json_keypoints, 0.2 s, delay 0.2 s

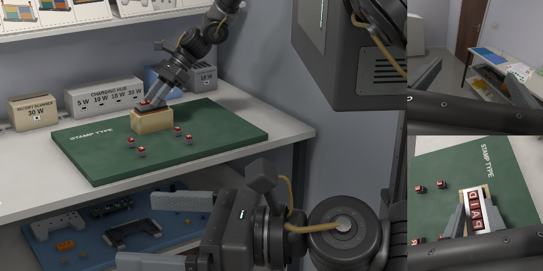R 434 -649 107, 63 34 -70, 47 -88 0, 34. L 388 413 364, 96 -25 -7, -25 -97 1, 110. Camera 344 970 727, -3 -91 -41, -100 4 -2
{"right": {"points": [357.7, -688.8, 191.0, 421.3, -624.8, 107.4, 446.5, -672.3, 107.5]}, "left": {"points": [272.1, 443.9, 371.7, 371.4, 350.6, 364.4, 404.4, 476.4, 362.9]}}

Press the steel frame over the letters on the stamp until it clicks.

{"right": {"points": [358.7, -689.2, 171.5, 428.8, -640.4, 86.6, 438.2, -658.1, 86.6]}, "left": {"points": [274.3, 440.3, 372.8, 373.6, 347.0, 365.0, 406.6, 472.8, 363.8]}}
